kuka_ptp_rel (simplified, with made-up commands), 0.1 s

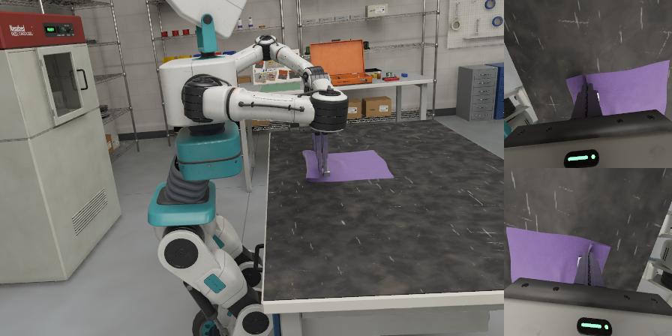R joints 82 25 -84 110 -96 95 3, 385 -58 179, 0 0 -100, -99 15 0, 2. L joints 111 39 -119 111 -79 71 -32, 419 168 178, 0 0 -100, 99 -15 0, 2. Torso joints 305. Base. Camera 107 -1285 606, 4 95 -31, 99 -8 -9

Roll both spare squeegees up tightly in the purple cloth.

R: PTP_REL {A1 0.02, A2 0.05, A3 0.02, A4 -0.42, A5 0.02, A6 -0.04, A7 -0.48}
R: GRIP(36.2)
L: PTP_REL {A1 -0.23, A2 -0.33, A3 0.17, A4 -0.87, A5 0.30, A6 0.16, A7 -0.59}
L: GRIP(35.5)
